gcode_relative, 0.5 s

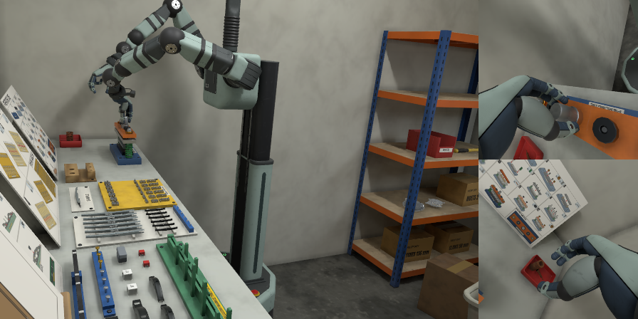R 550 -201 252, 1 0 -100, 100 2 1, 38, tips 13 14 104, 20 65 106, 5 65 105, -8 34 56. L 468 -57 153, 0 0 -100, 55 84 0, 30, tips 13 -14 105, 20 -56 106, 4 -57 105, -8 -35 48. Base. Camera 734 1629 470, -41 -87 -26, -91 40 8

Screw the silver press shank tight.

T1 G91 G1 X-0.1 Y0.5 Z0.1 A0.0 B0.0 C0.0 S38.1
T2 G91 G1 X3.6 Y-0.6 Z0.3 A0.3 B0.4 C57.6 S29.1
T2 M100 (thumb) 0.1 -5.0 -0.7
T2 M100 (index) 0.0 -1.0 -0.5
T2 M100 (middle) 1.0 0.0 0.0
T2 M100 (ring) 0.0 0.9 4.1
